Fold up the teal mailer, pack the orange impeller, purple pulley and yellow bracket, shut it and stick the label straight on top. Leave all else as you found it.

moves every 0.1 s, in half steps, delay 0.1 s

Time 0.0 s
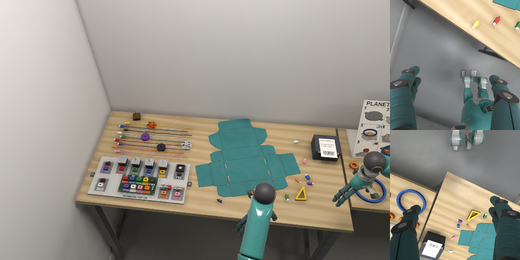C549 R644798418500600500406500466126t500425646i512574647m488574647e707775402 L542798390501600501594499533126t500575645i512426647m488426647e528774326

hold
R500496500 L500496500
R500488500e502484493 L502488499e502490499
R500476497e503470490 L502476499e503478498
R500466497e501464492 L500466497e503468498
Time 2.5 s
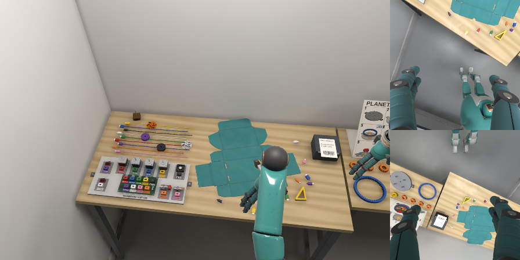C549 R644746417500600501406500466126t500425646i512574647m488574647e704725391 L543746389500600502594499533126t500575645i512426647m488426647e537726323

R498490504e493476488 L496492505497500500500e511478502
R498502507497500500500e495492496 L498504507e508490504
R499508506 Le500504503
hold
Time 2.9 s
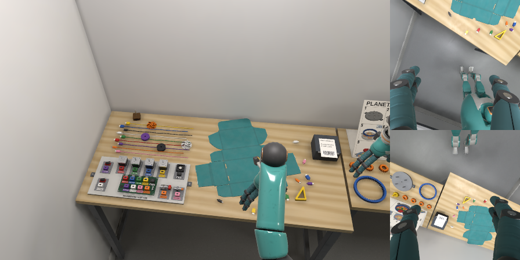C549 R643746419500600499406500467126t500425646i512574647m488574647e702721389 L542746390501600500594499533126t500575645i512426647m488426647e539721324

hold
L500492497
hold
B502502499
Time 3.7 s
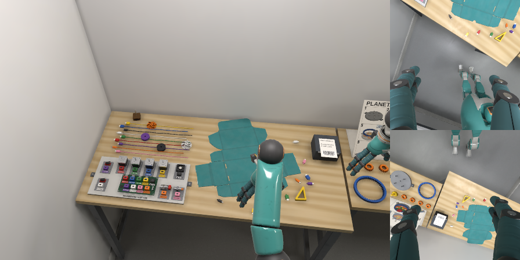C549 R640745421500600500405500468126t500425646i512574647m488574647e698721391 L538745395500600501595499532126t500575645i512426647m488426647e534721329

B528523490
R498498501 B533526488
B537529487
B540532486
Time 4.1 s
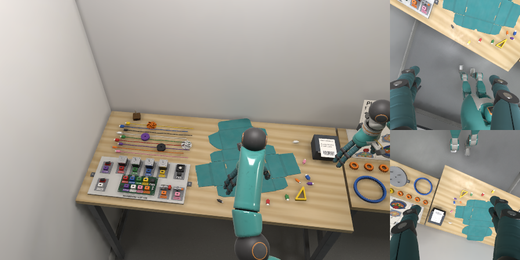C549 R631745430500600500404500471126t500425646i512574647m488574647e690721397 L529745406500600501596499529126t500575645i512426647m488426647e525721339

B542534485
B544535484
B545536483
B545536483
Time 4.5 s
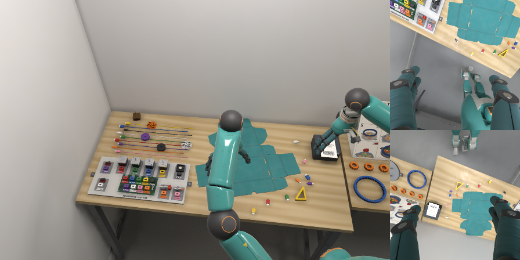C549 R615745446500600500403500476126t500425646i512574647m488574647e671721411 L512745428500600501597499524126t500575645i512426647m488426647e502721362

B545536484
B544535485
B542534485
B539531486
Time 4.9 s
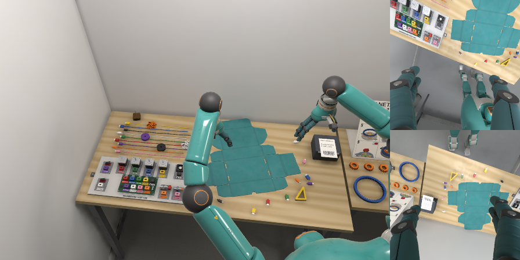C549 R602745461500600500402500480126t500425646i512574647m488574647e656721423 L497745448501600501598499519126t500575645i512426647m488426647e485721383

B536529487
L503498498 B532526488
B528522489
B523518491
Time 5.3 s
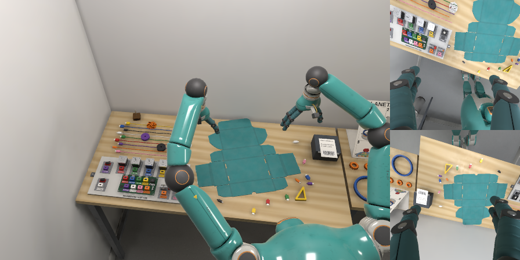C549 R592745473500600500401500484126t500425646i512574647m488574647e645721433 L488745464501600501599499515126t500575645i512426647m488426647e473721399

B517515494
B512511496
B507506498
hold
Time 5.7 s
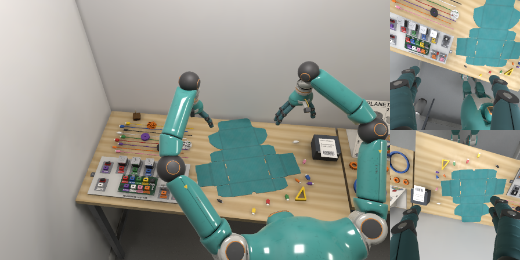C549 R588745478500600500401500486126t500425646i512574647m488574647e641721437 L483745470501600501599499514126t500575645i512426647m488426647e468721406

hold
hold
hold
hold
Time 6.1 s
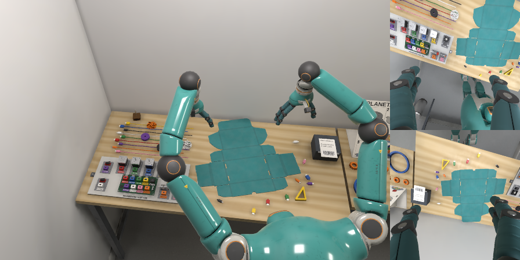C549 R589745477500600500401500486126t500425646i512574647m488574647e641721437 L484745469501600501599499514126t500575645i512426647m488426647e468721405

hold
hold
hold
R500500500 L500500500
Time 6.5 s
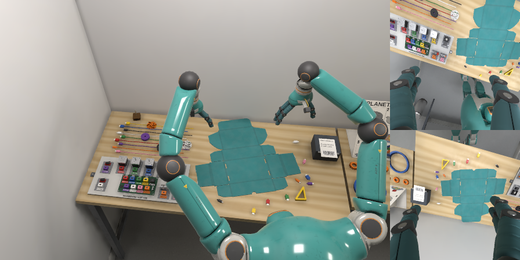C549 R589745478500600500401500486126t500425646i512574647m488574647e641721437 L484745470501600501599499514126t500575645i512426647m488426647e468721406

hold
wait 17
R500502503
R500508510504498499500
R502514519508496497500
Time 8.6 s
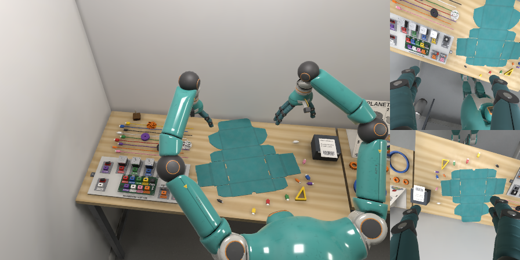C549 R589746478500600500401500485126t500425646i512574647m488574647e641721437 L484745470501600501599499514126t500575645i512426647m488426647e468721406

R503520528510494497500
R504526535513494498500
R504530542515492496500
R506534548518488494500
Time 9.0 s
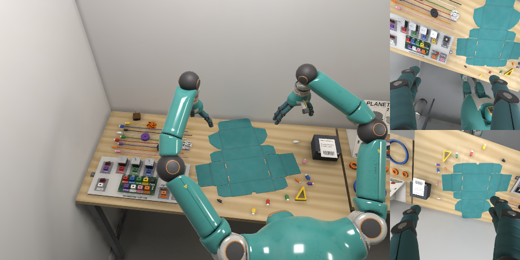C549 R589750485502600509402504481126t500425646i512574647m488574647e641724439 L484745470501600501599499514126t500575645i512426647m488426647e468721406

R507540555521484492500
R509542561524482489500
R509544566528478487500
R510542570529474485500
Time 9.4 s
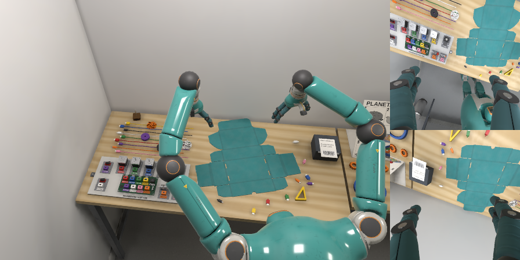C549 R591759498507596525406515471126t500425646i512574647m488574647e643728441 L484745470501600501599499514126t500575645i512426647m488426647e468721406

R511544574532470483500
R510544576534466479500
R506544574533462475500e515538514
R500542570534456472500e518542514
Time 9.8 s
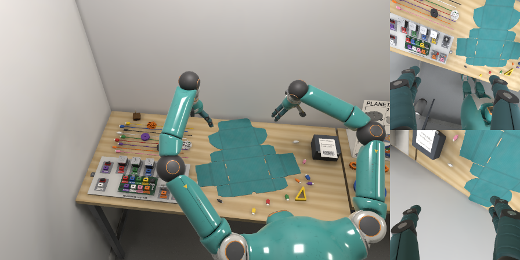C549 R593769515512586550419537455126t500425646i512574647m488574647e646735444 L484745470501600501599499514126t500575645i512426647m488426647e468721406

R493542568536450468500e517540512
R489540561537446462500e518542511
R479538551537444459500e519542508
R469544541537440457500e520544507
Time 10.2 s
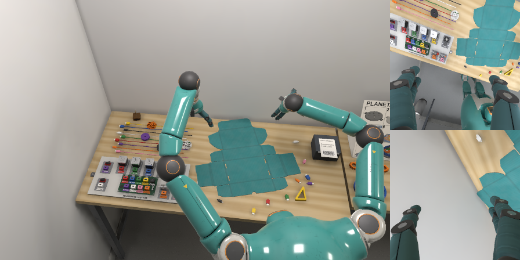C549 R592777530508567574453568444126t500425646i512574647m488574647e649744446 L484745470501600501599499514126t500575645i512426647m488426647e468722406

R458540527538434454500e524542505
R447548510537430452500e524548505
R437546500537430459500e525548503
R440536500530438480500
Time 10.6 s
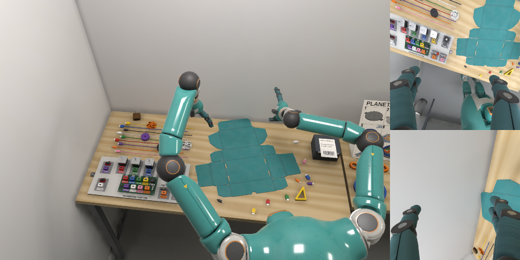C549 R581786535486545588508590456126t500425646i512574647m488574647e654754447 L484745470501600501599499514126t500575645i512426647m488426647e468721405

R454532502519448498500
R465516504513454510500
R472518496508456511500
R476522488507456510500
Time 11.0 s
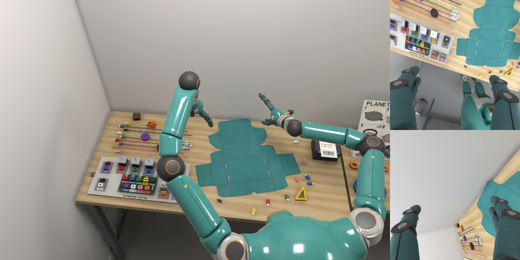C549 R570793535453532582523594476126t500425646i512574647m488574647e659762447 L484745470501600501599499514126t500575645i512426647m488426647e468722406

R481522482507456510500
R478514477510456507500
R463492475516454505500
R447476473520450500500e479502508
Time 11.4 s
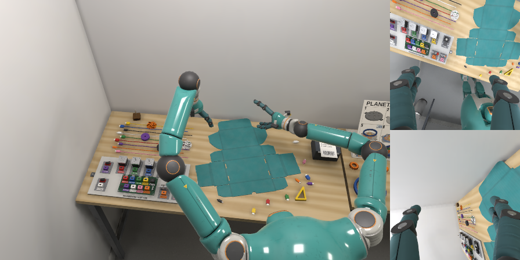C549 R564796531427524564524597491126t500425646i512574647m488574647e661767446 L484745470501600501599499514126t500575645i512426647m488426647e468722406

R441476469520450490500e465496514
R450490467517452482500e462496513
R463508468512454476500e461496512
R479526468509458468500e461496512
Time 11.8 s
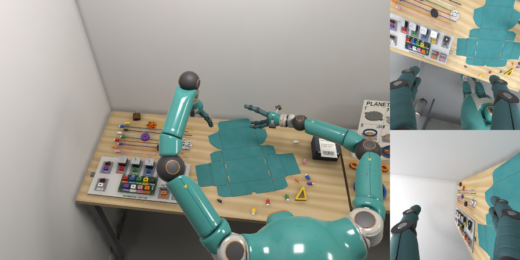C549 R553792525411523540530595512126t500425646i512574647m488574647e656766448 L484745470501600501599499514126t500575645i512426647m488426647e468721406

R492538473504464462500e463494511
R507548480499470458500e463494511
R521552484496476455500e464494509
R536550491495482454500e466492505
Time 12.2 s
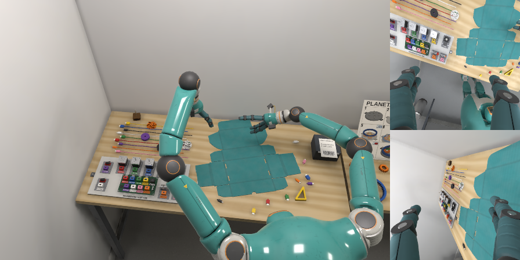C549 R552802518414550514551582526126t500425646i512574647m488574647e646765451 L484745470501600501599499514126t500575645i512426647m488426647e468722406

R545546496494488452500e466492505
R552544499494494452500e469494506
R556542501492498453500e471494505
R559530505492500456500e470492503
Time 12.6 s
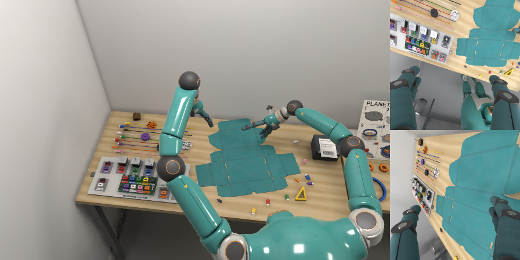C549 R562813517436577505575561527126t500425646i512574647m488574647e639763452 L484745470501600501599499514126t500575645i512426647m488426647e468721405

R559526505491504459500e471496505
R556518505493506460500e474494502
R555510503495506464500e478494501
R550508503494508469500e481496502
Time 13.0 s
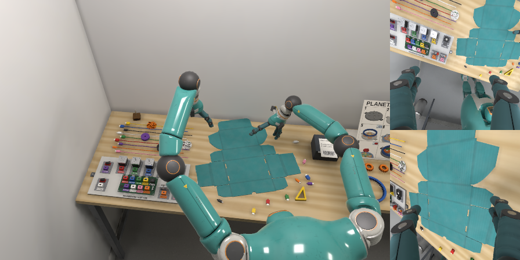C549 R576818518462593501591537521126t500425646i512574647m488574647e634762453 L484745470501600501599499514126t500575645i512426647m488426647e468721406

R544504502495508474500e483496500
R538504501495508476500e486498501
R528496501498506481500e487496500
R522500499498504487500e490500500
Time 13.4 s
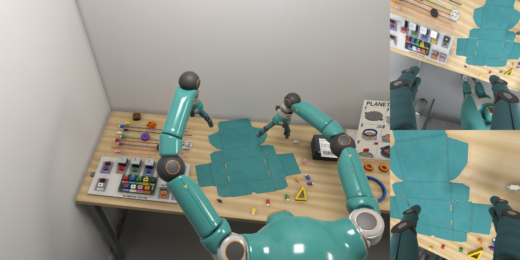C549 R586819518480598499597519514126t500425646i512574647m488574647e631762453 L484745470501600501599499514126t500575645i512426647m488426647e468722406

R514496499498502491500e494498499
R510504500498502494500
hold
hold
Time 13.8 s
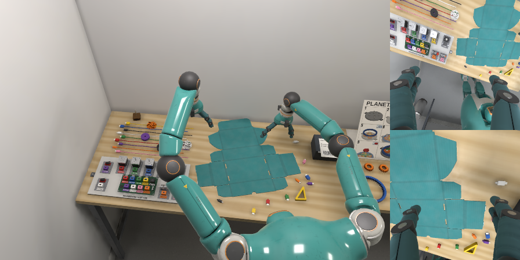C549 R589819518486599498598514512126t500425646i512574647m488574647e630762453 L484745470501600501599499514126t500575645i512426647m488426647e468721406

hold
R499504498t500502500i500498500m500498500 L507514512t500497500i500503500m500503500
R500508500t500511500i500489500m500489500 L515530529500500497500t500489500i500511500m500511500e514500512
R501510502t500512500i500488500m500488500 L520544543t500488500i500512500m500512500
